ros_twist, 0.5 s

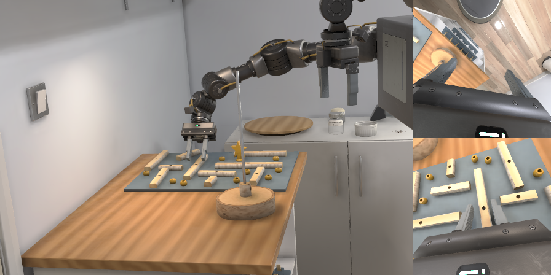R 703 -289 49, 17 69 -71, 97 -23 0, 40. L 341 259 322, 0 0 -100, -34 94 -1, 110. Base. Camera 639 1719 611, 1 -97 -24, -100 1 -8

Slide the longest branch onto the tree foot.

right_twist: {linear: {x: 0.002, y: 0.007, z: -0.034}, angular: {x: 0.00, y: 0.00, z: 0.00}}
right_gripper: {position: 0.040}
left_twist: {linear: {x: 0.000, y: 0.000, z: 0.000}, angular: {x: 0.00, y: 0.00, z: 0.00}}
left_gripper: {position: 0.110}
cmd_vel: {linear: {x: 0.000, y: 0.000}, angular: {z: 0.000}}
